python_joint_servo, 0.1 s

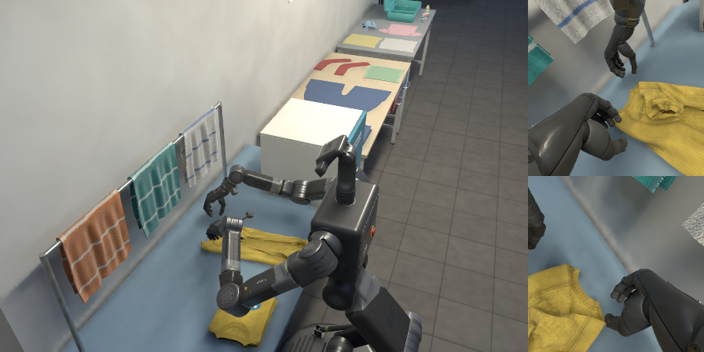R joints 52 19 -29 70 46 -71 -10, 630 -147 92, -1 7 -100, 86 52 3, 28, tips 15 26 124, 21 68 125, 4 69 126, -13 69 122, -28 71 109. L joints 54 25 -60 103 34 -69 40, 510 3 108, 7 -13 -99, -89 44 -12, 27, tips 15 -26 124, 21 -68 125, 4 -68 125, -12 -69 122, -28 -71 109. Torso joints 292. Base. Camera -255 1216 1439, 34 -74 -58, -91 -41 -2
right.servo_j([0.906, 0.326, -0.512, 1.228, 0.807, -1.248, -0.166])
right.gripper.move(0.028)
right.move_thumb(0.015, 0.026, 0.124)
right.move_index(0.021, 0.068, 0.125)
right.move_middle(0.004, 0.069, 0.126)
right.move_ring(-0.013, 0.069, 0.122)
right.move_little(-0.028, 0.071, 0.109)
left.servo_j([0.946, 0.435, -1.055, 1.805, 0.596, -1.204, 0.704])
left.gripper.move(0.027)
left.move_thumb(0.015, -0.026, 0.124)
left.move_index(0.021, -0.068, 0.125)
left.move_middle(0.004, -0.068, 0.125)
left.move_ring(-0.012, -0.069, 0.122)
left.move_little(-0.028, -0.071, 0.109)
torso.move(0.292)
base.move(0.000, 0.000, 0.000)

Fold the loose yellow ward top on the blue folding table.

right.servo_j([0.908, 0.320, -0.507, 1.196, 0.801, -1.244, -0.146])
right.move_thumb(0.015, 0.025, 0.124)
right.move_middle(0.004, 0.068, 0.126)
left.servo_j([0.993, 0.341, -1.032, 1.572, 0.597, -1.202, 0.714])
left.gripper.move(0.028)
left.move_index(0.021, -0.068, 0.126)
